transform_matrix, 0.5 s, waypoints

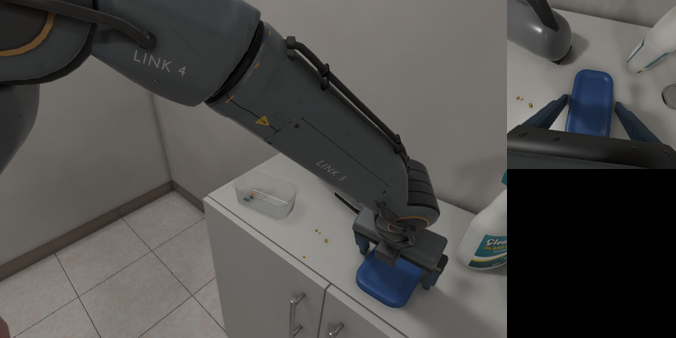R 743 -275 18, 43 4 -90, 9 -100 0, 114. Camera 289 -391 519, 54 63 -56, 74 -67 -4
matrix: 0.900 0.088 0.426 0.743 0.079 -0.996 0.038 -0.275 0.428 -0.001 -0.904 0.018; gripper: 0.114

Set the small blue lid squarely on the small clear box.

matrix: 0.901 0.084 0.426 0.743 0.075 -0.996 0.037 -0.275 0.427 -0.001 -0.904 0.029; gripper: 0.089
